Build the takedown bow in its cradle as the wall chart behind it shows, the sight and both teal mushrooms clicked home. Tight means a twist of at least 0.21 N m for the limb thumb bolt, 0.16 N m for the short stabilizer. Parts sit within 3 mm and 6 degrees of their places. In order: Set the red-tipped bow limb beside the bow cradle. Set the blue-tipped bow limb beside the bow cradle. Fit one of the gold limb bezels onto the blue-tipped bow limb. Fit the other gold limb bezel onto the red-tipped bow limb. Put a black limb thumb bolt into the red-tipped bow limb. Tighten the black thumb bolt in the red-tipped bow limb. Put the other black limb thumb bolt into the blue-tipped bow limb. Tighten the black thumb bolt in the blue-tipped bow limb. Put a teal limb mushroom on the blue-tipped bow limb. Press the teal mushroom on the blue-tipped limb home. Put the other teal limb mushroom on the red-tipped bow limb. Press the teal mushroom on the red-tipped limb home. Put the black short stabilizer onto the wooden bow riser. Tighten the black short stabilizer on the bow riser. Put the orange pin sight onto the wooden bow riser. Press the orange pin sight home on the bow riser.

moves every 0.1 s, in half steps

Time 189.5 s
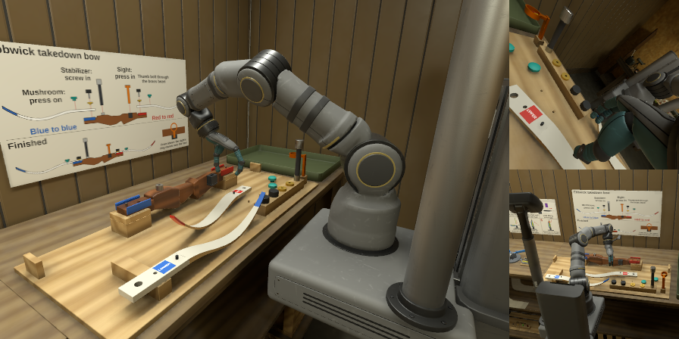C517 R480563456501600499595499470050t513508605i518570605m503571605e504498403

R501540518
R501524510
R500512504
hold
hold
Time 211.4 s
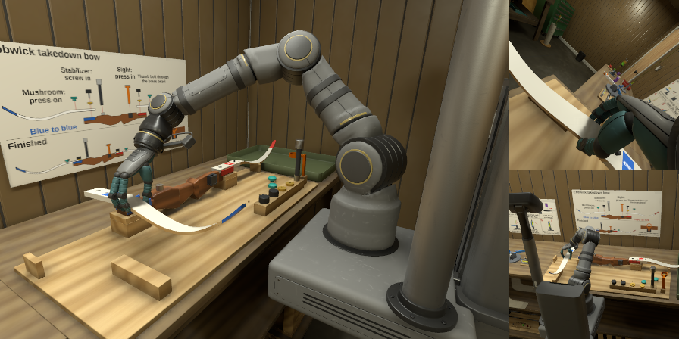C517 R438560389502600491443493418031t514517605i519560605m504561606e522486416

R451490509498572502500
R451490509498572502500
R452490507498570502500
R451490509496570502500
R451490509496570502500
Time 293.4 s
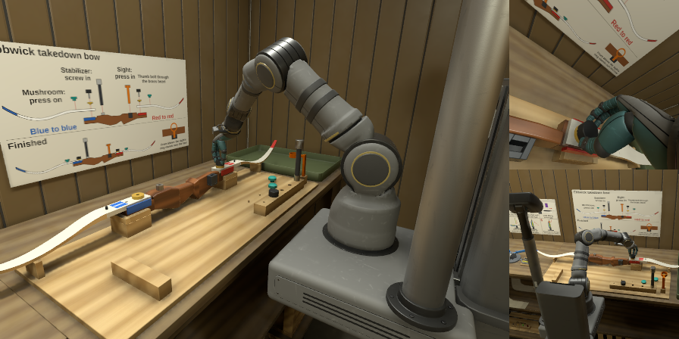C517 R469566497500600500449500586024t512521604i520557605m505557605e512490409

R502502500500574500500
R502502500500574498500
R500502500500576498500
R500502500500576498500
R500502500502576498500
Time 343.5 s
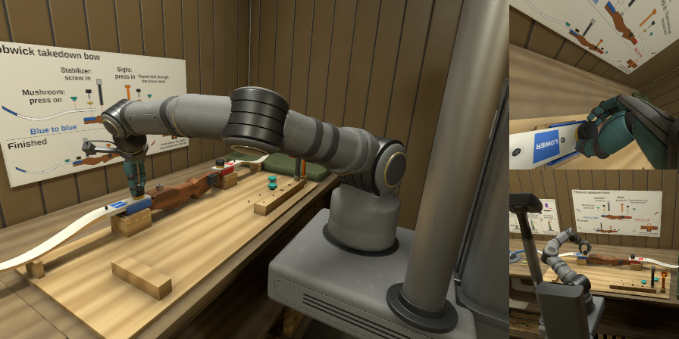C517 R426566424500600499473501596035t514515605i521562605m504563605e500513359

R506504504502354500500t499499500m500499500
R506504502502356500500t499500500m501499501
R504502502502356500500t499501500i499500500e552376661
R500494500502354502500t499501500m501500500
R496488500502352504500t499501500
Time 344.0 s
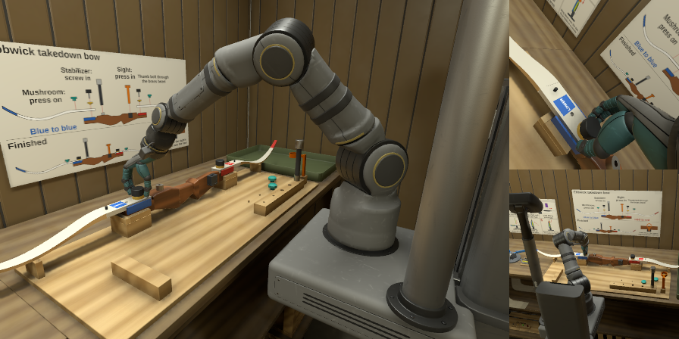C517 R427568424503600499404503529035t513516605i520563606m505563605e511487379

R496486500500352506500e505498638
R496488502498352506500e480534611
R498492504498352504500
R500498504496354502500
R504500506498364500500t500505500i500495500m500495500
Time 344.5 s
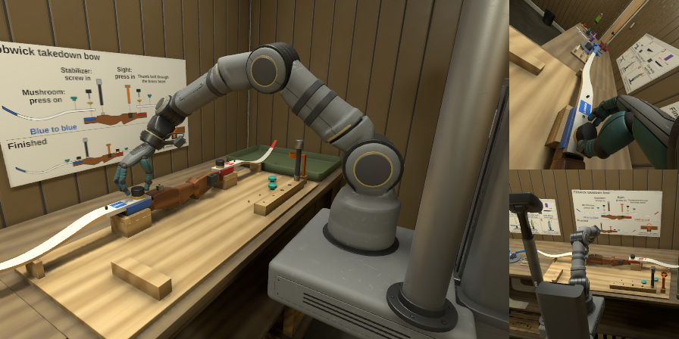C517 R426566423500600501425501434034t513515605i520562605m505562605e508492402

R506502506496384500500t500501500
R506502506498416498500i500495500m500495500
R506502504498452498500i500495500m500495500
Rt499502500i500499500m500499500
Rt500511498i499495499m500496499
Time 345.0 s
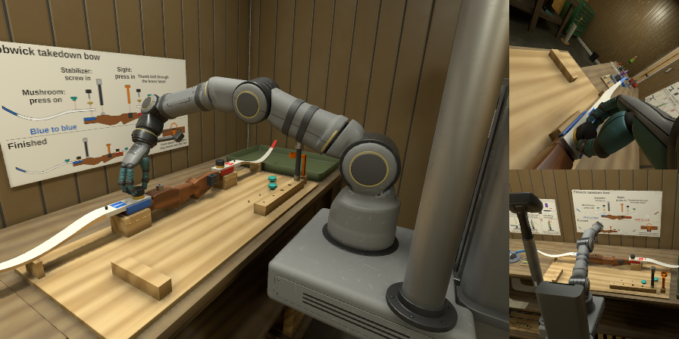C517 R426566423500600500462500407028t513517605i520557606m505557606e501508411

Rt501522494i499490497m500492496
Rt502528490i498486495m499487494
Rt502526491
R502500502500512500500t503526491i498485495m500486494
R502500502500526500500
R502500502500546500500
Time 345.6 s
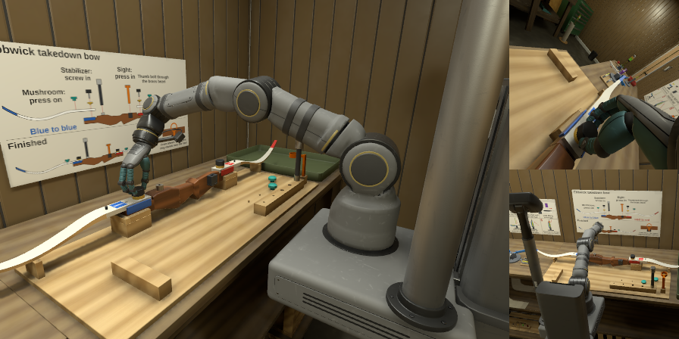C517 R426566423500600500458500409024t512520604i520556605m505557605e502506411

R502500502500560500500
R502500502500568500500
R502500502500572500500e530436460
R502500502500574500500
R502500500500574500500
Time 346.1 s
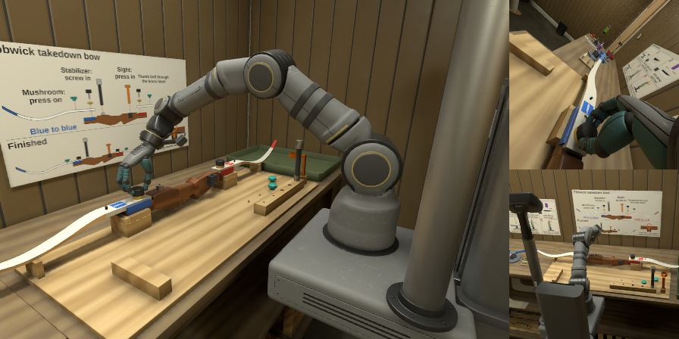C517 R426566423500600500423500436024t512520604i521556605m506557605e507493404

R502500502500574500500
R502500502500574500500
R502500502500574500500
R502500502500574500500
R502500502500574500500
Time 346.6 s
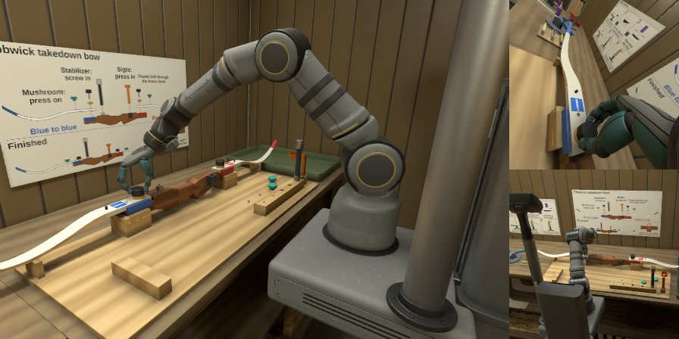C517 R426566423500600500402500482024t512520604i521556605m506557605e513486396

R502502500500574500500t505526491
R502502500500574500500
R502502502500574500500
R502502502500574500500
R502502502500574500500e477534397
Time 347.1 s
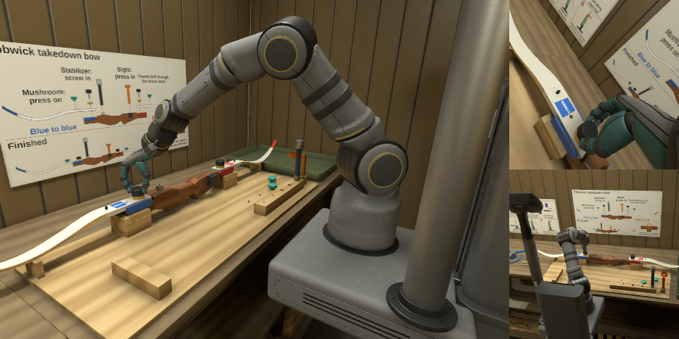C517 R426566423500600500405500532024t511520604i521556605m506558605e513485383

R502502502500574500500t508526491m498484494
R502500502500572500500
R502500502500560500500
R504500502502544498500
R502500502500486500500
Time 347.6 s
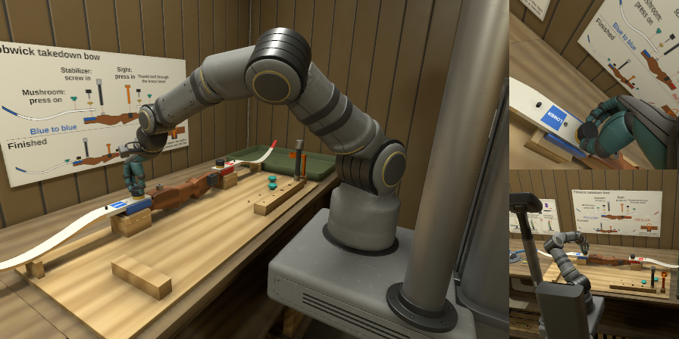C517 R425566423499600499428500569024t510520604i521555605m505558605e508494366

Rt510526491
hold
R502500502500492500500
hold
R502500502500504500500
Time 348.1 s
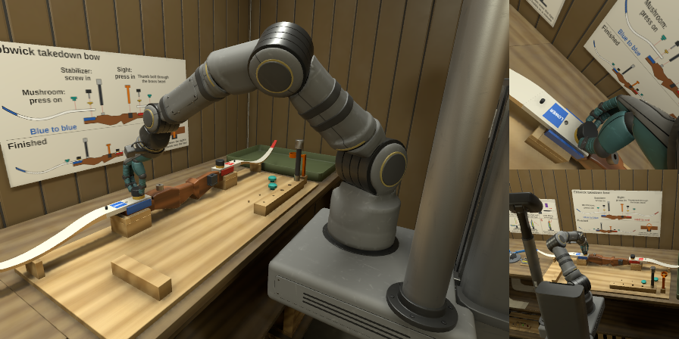C517 R426566423499600499420500560024t513520604i521555605m505557605e510490370

R502500502500508500500
R502500502500514500500
R502500502500522498500
R502500502500528498500t509527490m500485494
R504500502500532498500
